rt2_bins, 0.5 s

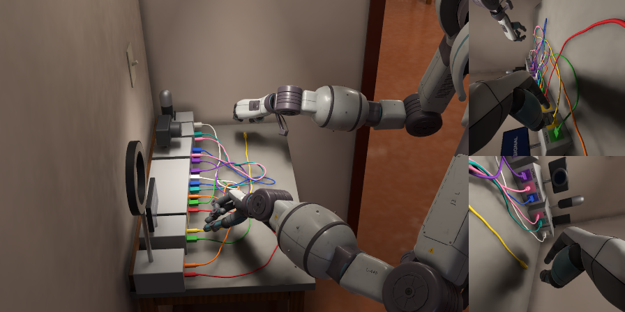R 670 -374 76, 23 -67 -70, 97 15 17, 7, tips 21 39 153, 23 78 155, 8 54 92. L 668 168 62, 79 17 -59, -19 98 3, 4, tips 21 -41 153, 24 -75 155, 9 -55 93. Base. Camera 327 1274 1084, 19 -80 -57, -98 -21 -4

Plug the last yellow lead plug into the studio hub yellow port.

0 127 141 107 95 122 139 239 128 128 128 128 128 128 128 128 128 119 118 150 117 176 140 243 128 128 128 128 127 128 128 128 128 128 128 128
